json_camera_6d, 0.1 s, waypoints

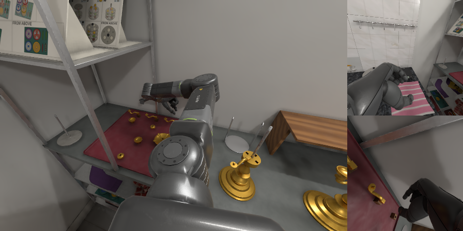R 7 -28 809, 57 76 32, 32 -56 76, 11, tips 15 29 124, 15 65 125, 6 43 74, -10 41 66, -22 39 59. L -350 381 -163, 1 15 99, 95 31 -6, 40, tips 15 -20 124, 21 -74 125, 4 -74 125, -12 -75 122, -27 -77 109. Base. Head -82 37. Camera 579, 2 -80 -60
{"right": {"position": [0.007, -0.028, 0.809], "rotation": [-0.759, 0.331, 0.560, 0.319, -0.561, 0.764], "gripper": 0.011, "thumb": [0.015, 0.029, 0.124], "index": [0.015, 0.065, 0.125], "middle": [0.006, 0.043, 0.074], "ring": [-0.010, 0.041, 0.066], "little": [-0.022, 0.039, 0.059]}, "left": {"position": [-0.350, 0.381, -0.163], "rotation": [0.319, -0.937, 0.140, 0.948, 0.313, -0.059], "gripper": 0.040, "thumb": [0.015, -0.020, 0.124], "index": [0.021, -0.074, 0.125], "middle": [0.004, -0.074, 0.125], "ring": [-0.012, -0.075, 0.122], "little": [-0.027, -0.077, 0.109]}, "base": [0.000, 0.000, 0.000], "head": [-1.426, 0.640]}

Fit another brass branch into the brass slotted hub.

{"right": {"position": [0.006, -0.012, 0.822], "rotation": [-0.774, 0.340, 0.534, 0.291, -0.559, 0.777], "gripper": 0.011, "thumb": [0.015, 0.028, 0.123], "index": [0.015, 0.066, 0.125], "middle": [0.006, 0.044, 0.074], "ring": [-0.010, 0.040, 0.066], "little": [-0.021, 0.040, 0.058]}, "left": {"position": [-0.350, 0.381, -0.163], "rotation": [0.319, -0.937, 0.139, 0.948, 0.314, -0.059], "gripper": 0.040, "thumb": [0.015, -0.019, 0.124], "index": [0.021, -0.074, 0.125], "middle": [0.004, -0.073, 0.125], "ring": [-0.012, -0.075, 0.122], "little": [-0.027, -0.077, 0.109]}, "base": [0.000, 0.000, 0.000], "head": [-1.418, 0.641]}
